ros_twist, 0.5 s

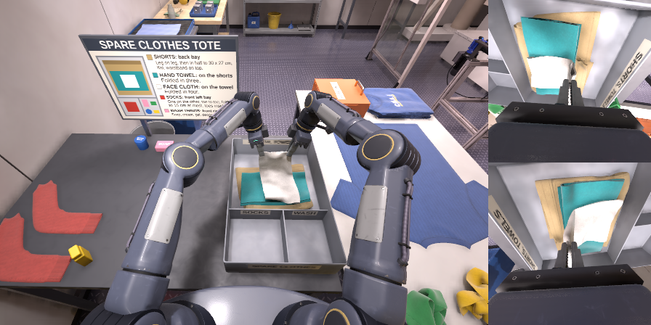R 643 -179 171, -8 28 -96, -100 1 8, 6. L 644 -69 170, -8 -27 -96, 100 -1 -8, 4. Base. Head 0 49. Camera 53 -1 784, 66 0 -75, 0 -100 0

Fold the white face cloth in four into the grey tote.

right_twist: {linear: {x: 0.003, y: -0.001, z: -0.005}, angular: {x: 0.00, y: -0.01, z: 0.00}}
right_gripper: {position: 0.005}
left_twist: {linear: {x: 0.003, y: 0.000, z: -0.008}, angular: {x: 0.00, y: -0.01, z: 0.00}}
left_gripper: {position: 0.000}
cmd_vel: {linear: {x: 0.000, y: 0.000}, angular: {z: 0.000}}
head: {pan: 0.00, tilt: 0.00}
